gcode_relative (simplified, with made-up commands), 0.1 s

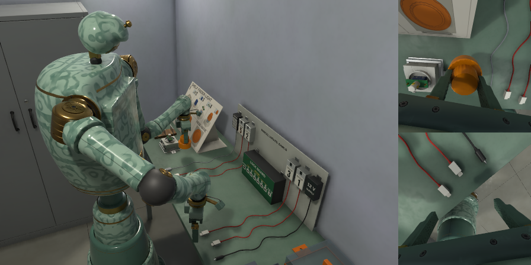R 382 -154 897, 0 0 -100, 0 -100 0, 110. L 260 445 913, 1 0 -100, 33 -94 0, 48. Base. Camera 450 -973 1780, -7 86 -50, 100 9 1

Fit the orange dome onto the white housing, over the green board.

T2 G91 G1 X-14.1 Y17.5 Z10.8 A0.0 B-0.1 C9.8 S43.1
